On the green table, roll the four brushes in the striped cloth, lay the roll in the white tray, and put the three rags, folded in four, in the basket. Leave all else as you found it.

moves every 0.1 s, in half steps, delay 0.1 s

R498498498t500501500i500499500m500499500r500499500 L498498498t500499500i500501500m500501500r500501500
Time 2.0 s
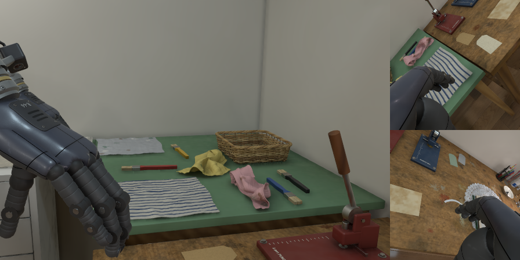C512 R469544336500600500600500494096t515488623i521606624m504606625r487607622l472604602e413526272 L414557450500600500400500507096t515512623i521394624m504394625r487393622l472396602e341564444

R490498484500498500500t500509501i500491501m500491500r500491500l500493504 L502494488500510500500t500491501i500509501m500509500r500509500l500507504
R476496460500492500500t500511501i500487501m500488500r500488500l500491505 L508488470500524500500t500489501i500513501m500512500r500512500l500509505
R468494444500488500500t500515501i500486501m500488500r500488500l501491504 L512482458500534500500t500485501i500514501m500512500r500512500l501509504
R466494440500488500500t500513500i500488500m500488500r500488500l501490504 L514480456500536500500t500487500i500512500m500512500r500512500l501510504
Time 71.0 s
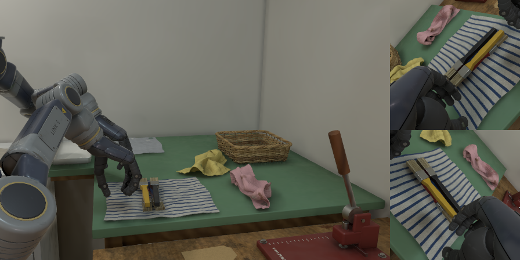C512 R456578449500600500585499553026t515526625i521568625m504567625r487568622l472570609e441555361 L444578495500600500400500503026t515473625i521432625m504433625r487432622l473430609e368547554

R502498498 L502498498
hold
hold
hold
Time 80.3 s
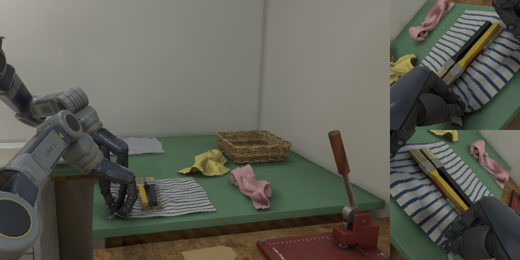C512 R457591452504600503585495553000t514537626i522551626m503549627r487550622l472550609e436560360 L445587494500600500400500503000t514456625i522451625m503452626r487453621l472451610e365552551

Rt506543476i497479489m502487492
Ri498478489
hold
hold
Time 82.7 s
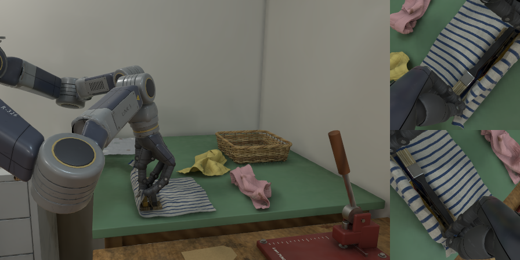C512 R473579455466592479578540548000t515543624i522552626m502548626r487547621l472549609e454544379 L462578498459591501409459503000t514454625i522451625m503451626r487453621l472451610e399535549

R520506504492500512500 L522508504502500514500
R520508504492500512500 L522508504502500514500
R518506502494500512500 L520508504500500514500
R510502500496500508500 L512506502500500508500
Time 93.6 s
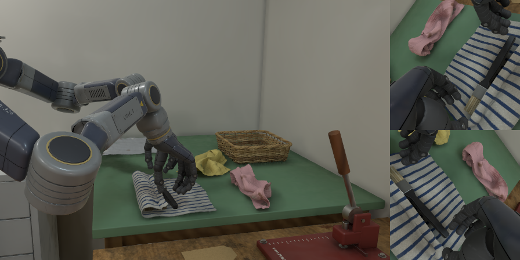C512 R488580461489599492580514558029t515524624i521569625m504569625r487569622l472572609e454542374 L477580501487599502401487510029t515475624i521431626m504431625r487430622l473429610e395539549

R550486510514500480500 L550486514496500476500
R546488510512500482500 L546488512498500478500e498504500
R528492504508500488500 L526492508500500486500
R508496500 L508496502500500494500
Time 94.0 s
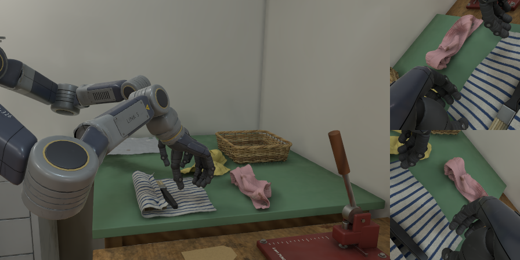C512 R499578463502600501581497559029t515524624i521569625m504569625r487569622l472572609e453544373 L488578504502600500401502510030t515476624i521431626m504431625r487430622l473429610e395541549

hold
hold
R498500500
hold
R506510502 L506510500
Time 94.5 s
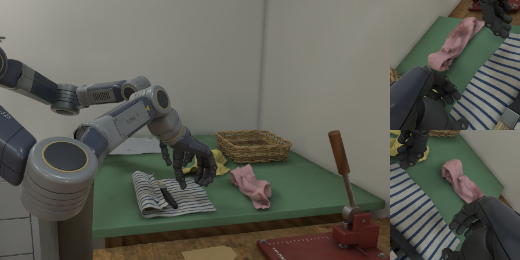C512 R499578464503600502581496559029t515524624i521569625m504569625r487569622l472572609e453544373 L488578505504600500401504510030t515476624i521431626m504431625r487430622l473429610e394541549

R520528506e502500510 L520528504
R528540508e504500516 L528540506500500502500
R532542510500500502500 L532544506
R524536508 L526536506
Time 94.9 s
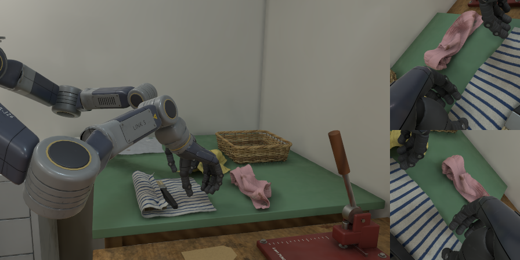C512 R504584465503600502581497559029t515524624i521569625m504569625r487569622l472572609e454544375 L493585506502600500401502510030t515476624i521431626m504431625r487430622l473429610e396542547

R510524502 L510520502
R500512500 L500510498
R498510498 L496510498
R498512498 L498512500
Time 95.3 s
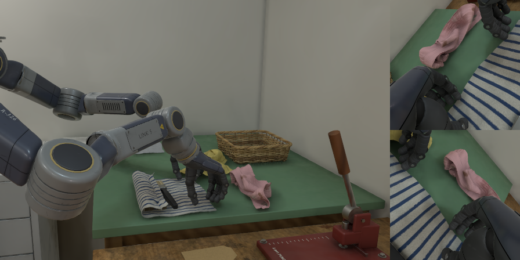C512 R507589466502600502581497559029t515524624i521569625m504569625r487569622l472572609e453546377 L496590506503600500401503510030t515476624i521431626m504431625r487430622l473429610e398544545

R498512498 L500510500
R498508500 L498508498
R498506498
hold
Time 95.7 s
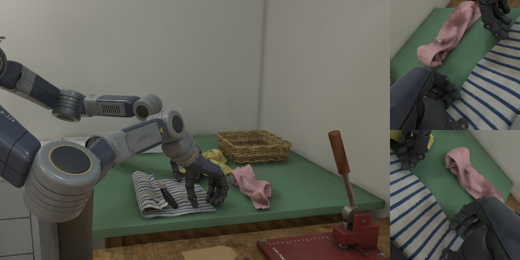C512 R507591466502600502581497559029t515524624i521569625m504569625r487569622l472572609e453547377 L496591506503600500401503510030t515476624i521431626m504431625r487430622l473429610e398545544

hold
Rt500505500i500496500m500495500r500495500l500495500 Lt500496500i500506499m500504500r501506500l500504500
hold
Ri500496500m500495500r500495500l500495500 Lt501495500i500506500m500504500r500506500l500504500
Rt500505500i500496500m500495500r500495500l500495500 Li500504500m500504500r500506500l500505500
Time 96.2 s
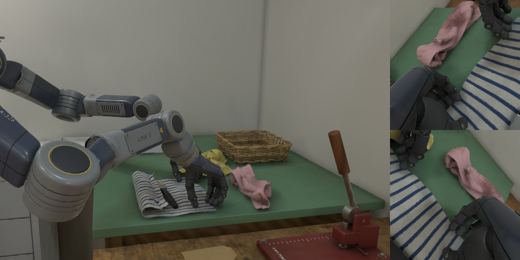C512 R507591466502600502581497559024t515526624i521566625m504565625r487566622l472568609e453547377 L496591506503600500401503510025t514474624i521435625m504433625r488434622l473431610e398545544

Ri500496500m500495500r500495500l500495500 Lt501496500i500504500m500504500r500506500l500505500
Rt500505500i500496500m500495500r500495500l500495500 Lt501496500i500505500m500504500r500506500l500506500
Rt500505500i500495500m500495500r500495500l500495500 Lt501495500i500504500m500504500r500506500l500506500
Rt500506500m499495500r500495500l500495500 Lt500495500i500505500m500504500r500506500l500506500
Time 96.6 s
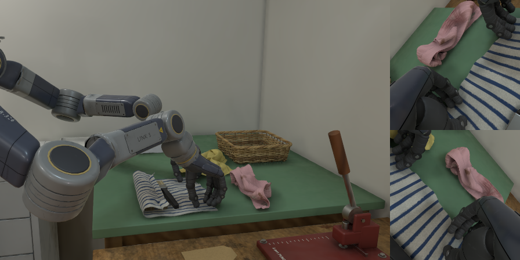C512 R507591466502600502581497559016t515529625i521561625m505559625r487560622l472562609e453547377 L496591506503600500401503510017t515472624i521440625m504438625r488441622l473437610e398545544

Rt500506500i500495500m499495500r500495500l500495500 Lt500494500i500505500m500505500r500506500l500506500
Rt501506500i500495500m500495500r500494500l501495500 L500504500t500494500i500505500m500505500r500506499l500506500
Rt501507500i500495500m500495500r500494500l501495500 Lt500493500i500505500m500505500r500506499l500506500
R500506500t501507500i500495500m500494500r500494500l500495500 Lt500493499i500505499m500505500r500505500l500506499
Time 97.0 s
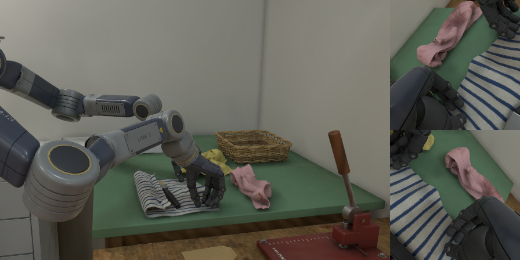C512 R507591466502600502581497559005t514534625i521556625m504553625r487554622l472556609e453547377 L496591506503600500401503510008t515467625i521446626m504444625r488448622l472445610e398545544

Rt500507500i500495500m500495500r500495500l500495500 Lt500492499i500506499m500505500
Rt500508499i500495499l500496500 Lt501493499m500505500
Rt500508499i500495499 Lt501494500m500505500l500501500
Rt501510497i500495499m500497499 Lt501493500m500504500
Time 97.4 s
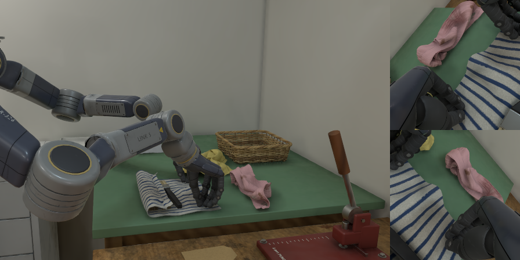C512 R507591466502600502581497559000t515539626i521551626m504548626r487547622l472550609e453547377 L496591506503600500401503510000t514462625i521451625m504450625r488453622l472450609e398545544

Rt503524490i498488495m501493496 Lt501492499
R500506498t505537480i497480490m501489494 Li500501500m500501500
Rt506540477i497478489m502489493 Lt502481492i499509496m500505497
Lt504467484i498517492m501509495
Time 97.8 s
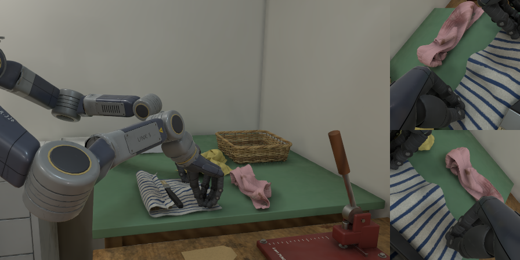C512 R507591466502600502581497559000t514543625i520549625m505547625r487547622l472549609e453547377 L496591506503600500401503510000t514461626i521450625m504452626r488453622l472451609e398545544

Rt506536478i497478489 Lt506459476i497523488m501512493
Lt506463478m501510494
Rt507533480
hold
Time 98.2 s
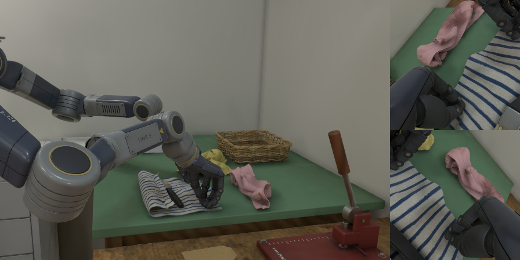C512 R507591466502600502581497559000t513548623i522550625m503546625r487547622l472549609e453547377 L496591507503600500401503510000t514453623i522450626m505454625r488453622l472451609e398545544

Ri497478489
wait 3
R496496498 L496494498
R496488496 L496488498
R496482496500502498500 L496484498500500498500i496523488
R494480498 L494482498
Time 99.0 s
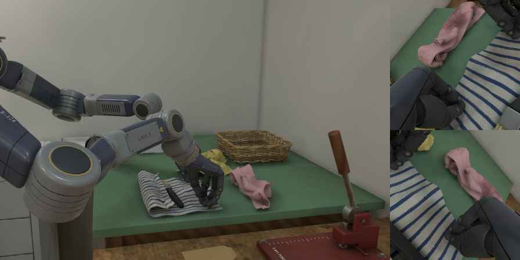C512 R507590466502600502581497559000t513548623i522550625m503546625r487547622l472549609e453547377 L496590506503600500401503510000t514453623i522450626m505454625r488453622l472451609e398545544

R490480498502500496500 L490480498500500496500
R486480496504500494500 L488480496500500494500t501502501i499501500m499496500r500496500l500497500e490496510
R486484496504500494500t502495502i499501500m501505501r500504500l500504500 L486484496500500494500t500503501i499500500l500496500
R488486496504500496500t501494501i500501500 L486484496498500494500t500502500i500501500m498496501
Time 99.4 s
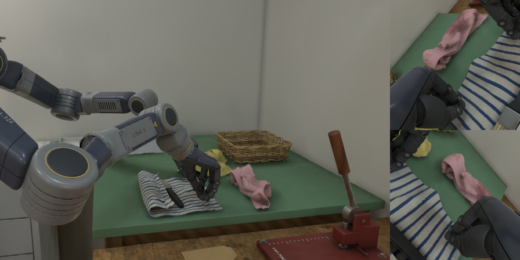C512 R505586466506600504581493558000t513548623i522550626m503546625r487547622l472549609e452547375 L494586506506600500401506510000t515455624i522448626m505452625r488452622l472450609e396544546

R492490498i501500500l500503500 L490490498498500496500t500497498i500503499m499499501
R496496498t500498499 Lt500499499m499499501
Rt500500499i500497499 Lt500500499i500501500m500499500
Rt500501499i499497499m499501500 Li500499500
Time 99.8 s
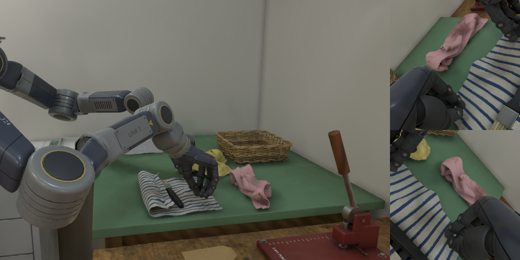C512 R504585465507600505581491558000t515545623i523553626m504549625r487551622l472553609e451547374 L493585506509600499401509510000t514458624i522450626m503450626r488449622l472447609e394545547

Lt500498499i500499500
Rm500501500 L500498498t500497499i500501500m500501500
R500500500t500495501i500503501m499506502r500506500l499506501 L502500500500500502500t500503501i500496501m500495501r500494500l499495501
R504502502498500502500t500483501i501516502m500518503r500511500l498514501 L506502500500500504500t500515501i501486501m500485501r500489500l499488501
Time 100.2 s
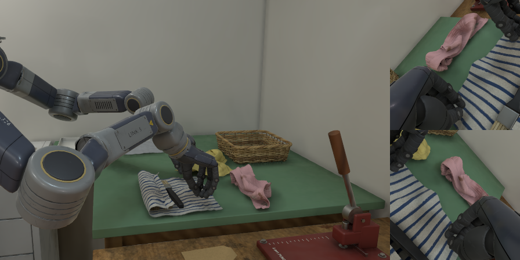C512 R504585465507600505581491558000t514545622i522552626m503549625r487551622l472553609e451547374 L493585506508600499401508510000t514457623i522448626m503449626r488449622l472447609e394545547

R508504502496500504500t500476501i501522501m500521501r500522501l500518500e510486510 L508504500502500504500t501522500i500479500m500482501r500478501l500481500
R508504502t500479501i500517500m501514500r500516500e510486510 L508504500502500504500t501519500i499482500m501483500r500484500
R506504502498500504500t500488500i499509498m501510499r500512499l501508499 L506504500500500504500i499489499m501490499r500488499l501491500
R506504502498500504500t500496500i499504498l501506499 L506504500500500504500i499496499l501494500
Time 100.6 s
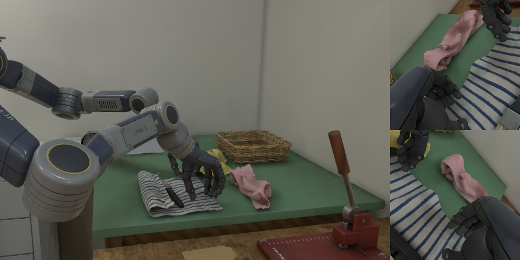C512 R506586466504600503581495558036t514520624i523573627m503570626r487572622l472572609e453545376 L495586506505600499401505510036t514479624i522427626m504429626r487428622l472428609e397543546

R508504502498500504500i499501498 L506504500500500504500i499500499
R506504504498500504500 L508504500502500504500
R506504502496500502500t501501500i499500499m500500499l500501500 L508504500502500504500
R506504502496500502500 L508504500500500504500
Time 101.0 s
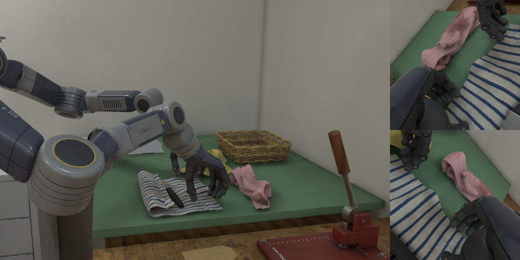C512 R507587467501600501581498558039t514519624i522574626m504574626r487574621l473576609e454544378 L497587506502600500401502511038t515480624i521427626m504427626r487426621l473424610e399543545

R506504502498500504500 L506504500500500504500
R506504502498500504500 L506504500502500504500
R504506500 L504506500
R500508500 L500508500
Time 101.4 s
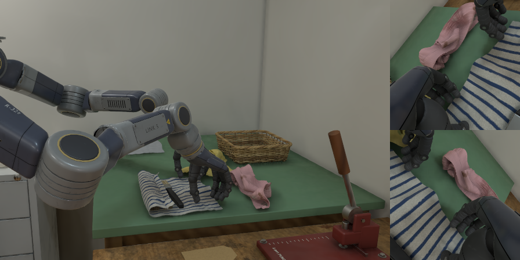C512 R509588467499600499581502558038t515520624i521574625m504574625r487574621l472576609e455543380 L498588507498600501401498511038t515480624i521427626m504427626r487426621l473424610e402541544

R498512500 L498510498
R498512500 L498510498
R500510498 L500510498
R500510498 L500510500
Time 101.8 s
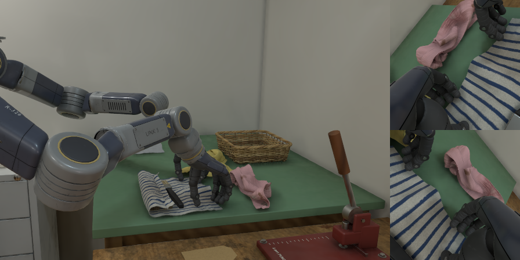C512 R509591467499600499581502558038t515520624i521574625m504574625r487574621l472576609e455544381 L498591507498600500401498511038t515480624i521427626m504427626r487426621l473424610e402542543

L498506500
R498506498 Li500499500
Rm500500501 Lm500499500
Ri500500501 L498506500500500502500i500499500
hold
Rt500503501i500497501m500496501r500496500l500495500 L498504500t500496500i500503500m500503500r500504500l500503500
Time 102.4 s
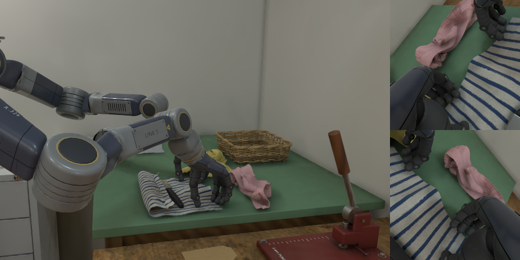C512 R509591467500600499581501559037t515520624i521572625m504573625r487574621l472576609e454544381 L499591507499600500401499511038t515480624i521427625m504427625r487426621l473424610e402543543

Rt500504501i500495500m500495500r500495500l500494500 Lt500495500i500504500m500504500
Ri500494500m500494500 Lm500504500r500504500l500504500
Rt500505500i500493500m500494500r500495500l500495500 Lt500496500i500504500m500504500r500504500l500504500
Rt500506500i500494500m500494500r500496500l500495500 Li500504500m500504500r500504500l500504500
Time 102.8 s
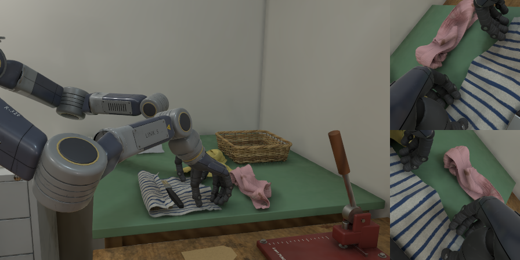C512 R509591468500600500581500559027t515524625i521567626m504567626r487569621l472570609e454544381 L499591507499600500401499511029t515475624i521431625m504431625r487431621l472428610e402543543

Ri500493500m500494500r500495500l500495500 Lt500497500i500504500m500504500r500504500l500505500
Rt500505500i500493500m500494500r500495500l500495500 Lt500497500i500504500m500504500r500504500l500505500
Rt500505500i500493500m500494500r500496500l500495500 Lt500497500i500504500m500504500r500504500l500506500
Rt500506500i500493500m500494500r500495500l500495500 Lt500497500i500504500m500504500r500504500l500506500
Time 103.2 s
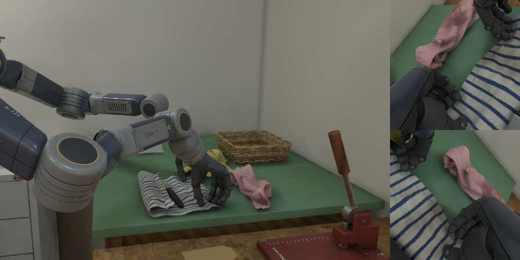C512 R509591468500600500581500559015t515530625i521561626m504560626r487563621l472564609e454544381 L499591507499600500401499511022t515472624i521434625m504436625r487435621l472434610e402543543

Rt500506499i500493499m500494499r500495500l500495500 Lt500496500i500504500m500504500r500504500l500506500
Rt500506499i500493499m500494499r500495500l500495500 Li500504500m500504500r500504500l500506500
Rt500505500i500493499m500494500r500495500l500495500 Lt500496500i500504500m500504500r500504500l500506500
Rm500495500r500495500l500495500 Lt500496500i500504500m500504500r500504500l500506500
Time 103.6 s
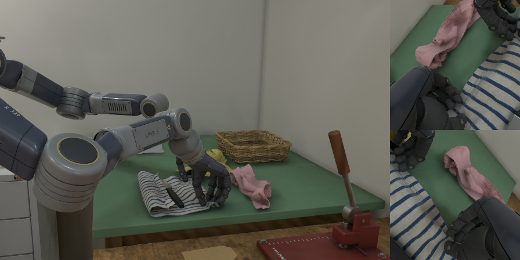C512 R509591468499600500581501559002t516536624i521554626m504553625r487557621l472558609e454544381 L499591506499600500401499511014t515469624i521438625m504440625r487440621l472441610e402543543

Rt499505500i500494499m500495500r500495500l501495500 Lt500496500i500505500m500504500r500504500l500506500
Rt499507500m500495500r500495500l501495500 Lt500496500i500505500m500504500r500504500l500506500
Rt499506499i500497499m500499499r500494500l500495500 Lt500496500i500506500m500505500r500505500l501505499
Rt501519493i499489496m501494497 Lt500496500i500506500m500505500r500505500
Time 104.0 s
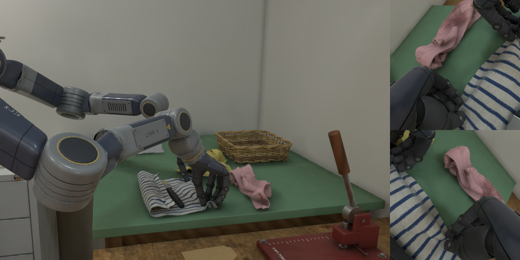C512 R509591468499600499581501559000t515538626i522552626m503549626r487551622l473551609e454544381 L499591506499600500401499511005t515464624i521442626m504445625r487445621l472449610e402543543

Rt503533485i497481492m501491495r501496500l500498500 Lt500496500i500507499m500505500r500505500
Rt505541477i496475488m502487494 Lt500495500i500507499m500505500r500505500
Lt500495500i500507498m500504500r500504500
Rt505540477i495476488 Lt500494500i499502500
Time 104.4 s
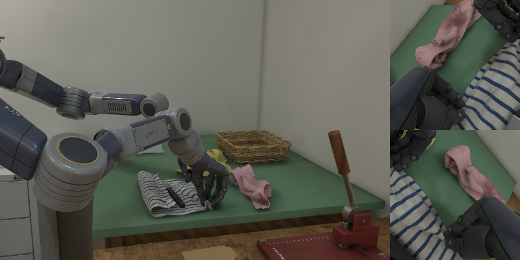C512 R509591467499600499581501559000t515541625i523551626m502547625r488547622l472549609e454544381 L499591506499600500401499511000t515461625i522447626m504451626r487451622l473451609e402543543

Rm503490494 Li499502499m500501499
Lt501482493i498511496m500505497
Lt503469485i498520492m501509495
Lt505459476i497526488m501512493
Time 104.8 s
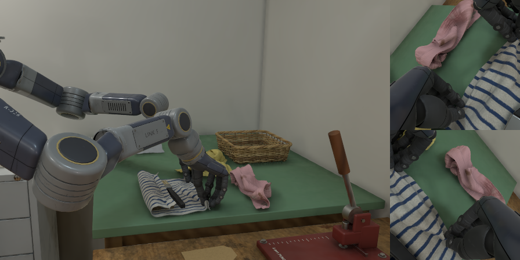C512 R509591468499600499581501559000t515542625i522551626m503547625r488546622l472549609e454544381 L499591506499600500401499511000t515459625i521447626m504452625r487453622l473451609e402543543

hold
Lt505460477
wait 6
R498500496500500500500 L496500500500500500500
R496494494500500498500 L494494500500500498500
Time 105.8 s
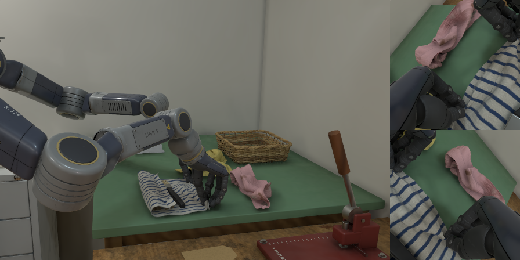C512 R509591468499600499581501559000t515542625i522551626m503547625r488546622l472549609e454544381 L499591506499600500401499511000t516459625i522448626m506454624r487453622l473451609e402543543

R496488494502500498500 L494488500
R494486496502500496500 L492486500500500496500
R494484496 L492484500
R492484496502500496500 L492484500500500496500e496492508
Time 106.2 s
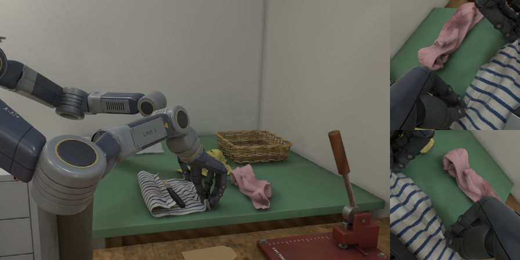C512 R508589467501600500581499559000t515542625i522551626m503547625r488546622l472549609e454545379 L498589506501600500401501511000t516459625i522448626m506454624r487453622l473451609e401543544

R488478496504500494500 L488478498500500494500
R480474494506500492500 L480474496498500490500
R476470492506500492500e494502476 L476472494498500488500
R476472492506500492500e494500476 L474472494500500488500
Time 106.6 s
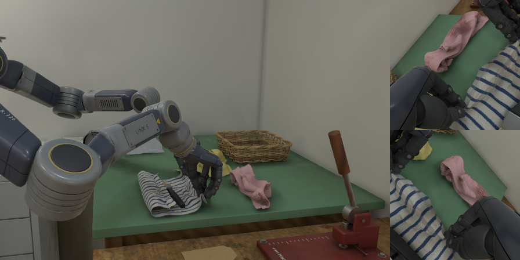C512 R505583466506600504581492559000t515542625i522551626m503547625r488546622l472549609e453546375 L494584506508600499401508510000t516459625i522448626m506454624r487453622l473451609e396544547

R476478492506500492500 L474478494500500490500
R474484492506500492500 L474484494498500492500
R474486492506500492500 L474486494498500492500
R474486492506500492500 L472486494500500492500
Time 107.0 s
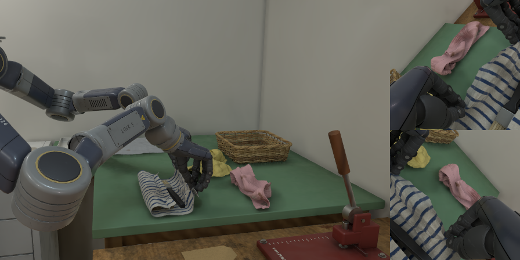C512 R500580465512599508580486558000t515542625i522551626m503547625r488546622l472549609e451547371 L490580504514599498402514510000t516459625i522448626m506454624r487453622l473451609e391545548

R472488492504500492500 L472488492500500490500
R472488490504500492500 L472488492498500490500
R474492492504500494500 L474490494498500492500
R476494492504500494500 L476494494500500494500
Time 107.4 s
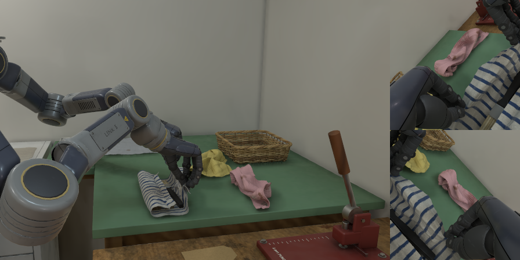C512 R495577463518598512579479557000t515542625i522551626m503547625r488546622l472549609e447551367 L485577503521598498403521510000t516458625i522448626m506455624r487453622l473451609e384549549

R476496492504500494500 L476496494500500494500e474510502
R476496492504500494500 L474496494498500492500e472510502
R476496492506500494500 L474496494500500492500e470514500
R476496494506500494500 L476496494500500492500
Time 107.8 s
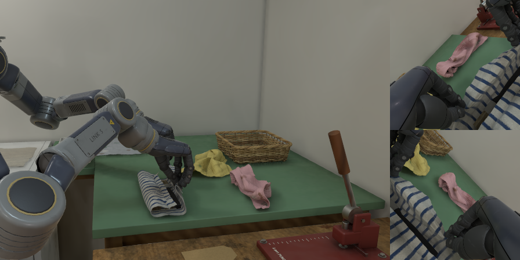C512 R490576462522596515578473556000t515542625i522551626m503547625r488546622l472549609e444554365 L480577502527596497404527510000t516458625i522448626m506455624r487453622l473451609e378552549

R478496494504500494500e488508488 L478498494
R480498494e492504490 L482500496500500496500
R484500494502500496500 L484500496500500496500m500508496
R484502496 L484500494498502496500
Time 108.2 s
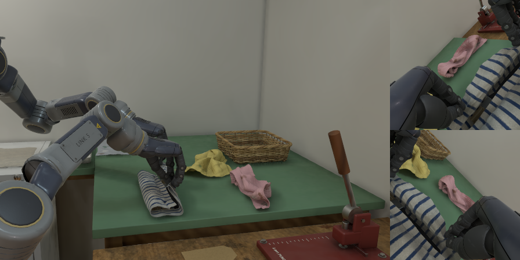C512 R486576461525595518577469556000t515542625i522551626m503547625r488546622l472549609e440557362 L476576501531595497405531510000t514455624i522452625m505455623r487453622l473451609e372556548

R482502496502498496500 L482500494498502496500
R484500496502500496500 L484500494500500494500t507464479
R490498496502500498500 L490498496
R494498498 Lt507467480
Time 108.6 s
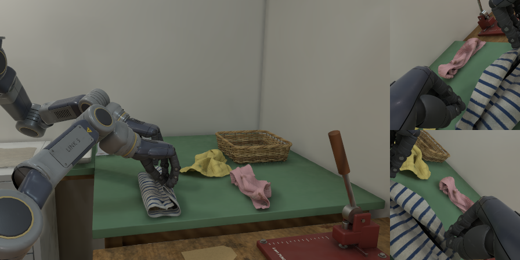C512 R483576460528594520576466555000t515542625i522551626m503547625r488546622l472549609e437559361 L473576500534594497407535510000t513452623i522452625m503455624r487453622l473451609e367558546

L498500500t502505502i499498501m501495502r500496500l500497500
Ll500496500
Lt501505501i500499500m501494502
Lt500502499i500503499m500496501
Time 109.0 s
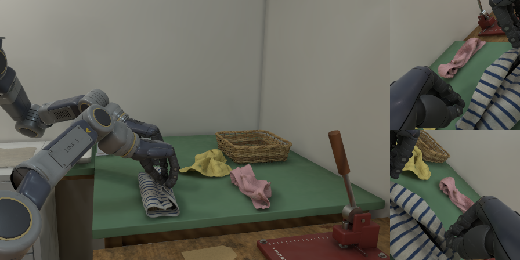C512 R483576460528594520576466555000t515542625i522551626m503547625r488546622l472549609e436560360 L473577500534594497407534510000t515454624i522447626m504453624r487450621l473448609e367559546

Lt500499499i500504499m499497501
Lt500500499
hold
L498498498500500504500t500504500i500499500m499493502r500496501l499497501
